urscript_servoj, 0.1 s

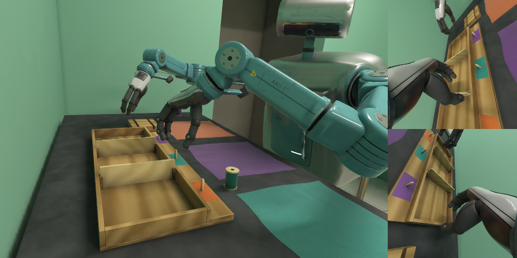R joints 100 44 -70 83 85 -58 -31, 695 -211 908, 34 -9 -94, 47 88 9, 46, tips 15 16 124, 24 77 126, 6 77 126. L joints 88 34 -54 98 67 -74 -6, 635 117 904, 22 6 -97, -55 83 -8, 46, tips 15 -16 125, 24 -77 125, 7 -77 125. Torso joints 144. Base. Camera 813 633 1087, -38 -88 -28, -92 38 7
servoj([1.7464, 0.7745, -1.2231, 1.4505, 1.4817, -1.0192, -0.5398]) # right
rq_move(133) # right
set_thumb([0.015, 0.016, 0.124]) # right
set_index([0.024, 0.077, 0.126]) # right
set_middle([0.006, 0.077, 0.126]) # right
servoj([1.5403, 0.5989, -0.9375, 1.7018, 1.1665, -1.3000, -0.1043]) # left
rq_move(132) # left
set_thumb([0.015, -0.016, 0.125]) # left
set_index([0.024, -0.077, 0.125]) # left
set_middle([0.007, -0.077, 0.125]) # left
set_torso([0.144])
set_base([0.000, 0.000, 0.0000])

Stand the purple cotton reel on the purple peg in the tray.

servoj([1.7267, 0.8768, -1.2065, 1.5035, 1.4363, -1.0150, -0.4040]) # right
set_middle([0.006, 0.077, 0.125]) # right
servoj([1.5203, 0.6149, -0.9357, 1.8110, 1.0979, -1.3664, 0.1518]) # left
rq_move(131) # left
set_index([0.024, -0.078, 0.125]) # left
set_middle([0.007, -0.078, 0.125]) # left
set_base([0.000, 0.000, 0.0001])
